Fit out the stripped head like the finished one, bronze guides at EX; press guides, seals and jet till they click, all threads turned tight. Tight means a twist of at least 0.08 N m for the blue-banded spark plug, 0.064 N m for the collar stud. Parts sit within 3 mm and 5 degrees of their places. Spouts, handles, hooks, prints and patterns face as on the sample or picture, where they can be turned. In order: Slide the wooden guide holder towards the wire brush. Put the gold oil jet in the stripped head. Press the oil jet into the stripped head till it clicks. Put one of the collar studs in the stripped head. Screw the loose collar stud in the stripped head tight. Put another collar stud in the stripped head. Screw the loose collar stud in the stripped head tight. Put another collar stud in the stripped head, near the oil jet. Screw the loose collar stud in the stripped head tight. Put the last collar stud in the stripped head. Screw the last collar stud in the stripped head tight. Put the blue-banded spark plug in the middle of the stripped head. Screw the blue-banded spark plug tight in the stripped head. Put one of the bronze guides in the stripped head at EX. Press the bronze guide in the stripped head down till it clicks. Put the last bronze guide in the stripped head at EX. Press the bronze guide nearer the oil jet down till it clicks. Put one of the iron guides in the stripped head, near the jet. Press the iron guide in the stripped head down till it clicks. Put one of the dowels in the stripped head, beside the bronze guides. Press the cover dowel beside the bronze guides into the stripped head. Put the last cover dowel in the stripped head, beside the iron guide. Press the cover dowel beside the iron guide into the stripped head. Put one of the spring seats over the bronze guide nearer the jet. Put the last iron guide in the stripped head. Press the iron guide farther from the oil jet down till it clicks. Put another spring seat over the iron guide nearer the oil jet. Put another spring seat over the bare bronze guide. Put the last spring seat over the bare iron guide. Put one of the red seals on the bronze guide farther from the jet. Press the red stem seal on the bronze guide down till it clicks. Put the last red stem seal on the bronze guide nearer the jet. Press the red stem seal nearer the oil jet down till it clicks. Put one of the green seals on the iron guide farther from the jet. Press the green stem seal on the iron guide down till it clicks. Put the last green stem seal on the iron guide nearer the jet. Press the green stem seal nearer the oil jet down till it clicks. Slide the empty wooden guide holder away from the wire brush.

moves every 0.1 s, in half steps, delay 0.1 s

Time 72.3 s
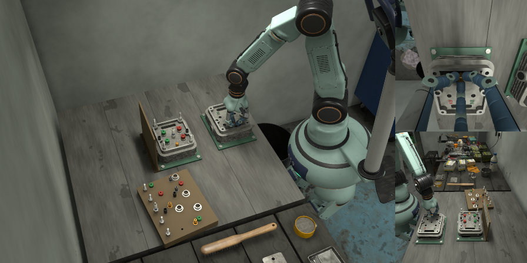C546 R537801548500600500402500518007t500488646i509505646m490506646e586670529

hold
Rt500504498i495497497m505496497
Rt500501500i499500500m501500500
Rt500498500i502501500m498501500
Rt500497500i503502500m497502500
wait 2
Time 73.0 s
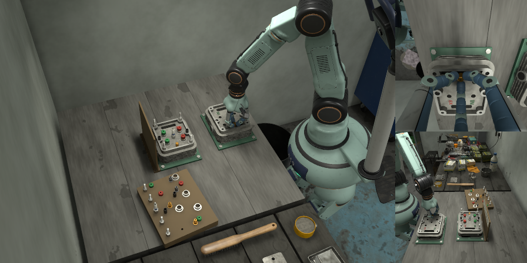C546 R537801548500600500402500518011t500486646i511506647m488507647e586670529

Ri502501500
hold
R498496499i501501500
R500488500
R500484500
R500486500
